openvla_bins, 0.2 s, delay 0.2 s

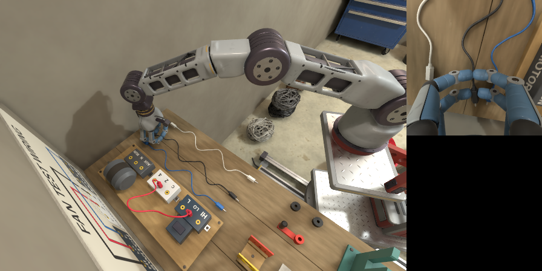R -182 7 795, 9 61 78, -45 73 -52, 0, tips 18 -8 131, 18 6 131, -18 13 129, -18 -13 129. Base. Camera 655, -5 -59 -80

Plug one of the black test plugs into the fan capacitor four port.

129 128 114 107 140 143 1 128 128 128 128 128 128 128 128 128 128 128 128 128 128 128
